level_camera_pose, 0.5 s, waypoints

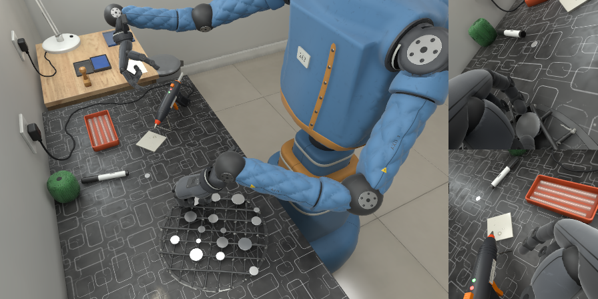R -262 608 913, 78 59 -20, -57 56 -60, 50, tips 17 1 124, 28 91 125, 6 44 75, -13 40 66. L -86 734 491, 0 100 0, 99 0 -16, 16, tips 19 -23 108, 26 -67 109, 6 -45 65, -13 -42 58. Camera 749, 0 73 69, 100 0 0
R435652478578559480443556440050t500500500i500500500m500500500r500500500 L478684373500600500599500484016t500500500i500500500m500500500r500500500

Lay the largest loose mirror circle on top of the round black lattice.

Rt500499499 L478684373500600500599500484001t501498499i500505498r500501500
